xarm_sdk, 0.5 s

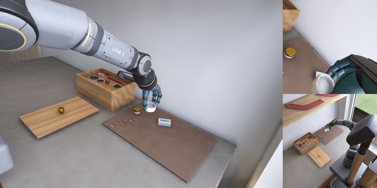R 602 -186 132, 1 0 -100, 100 0 1, 39, tips 13 10 104, 18 62 106, 3 62 105. Base. Camera 126 -512 472, 70 55 -46, 65 -76 9
arm.set_servo_cartesian([602.2, -186.5, 132.0, 179.4, -0.2, 89.8])
arm.set_gripper_position(415)
arm.move_thumb(12.8, 10.5, 104.4)
arm.move_index(18.2, 62.4, 105.6)
arm.move_middle(3.3, 62.5, 105.1)
base.move(0.0, 0.0, 0.0)

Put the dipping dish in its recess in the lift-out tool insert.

arm.set_servo_cartesian([620.0, -37.7, 144.5, 178.6, -0.5, 90.3])
arm.set_gripper_position(258)
arm.move_thumb(13.8, 25.3, 102.4)
arm.move_index(17.1, 50.8, 102.7)
arm.move_middle(3.5, 58.0, 104.0)
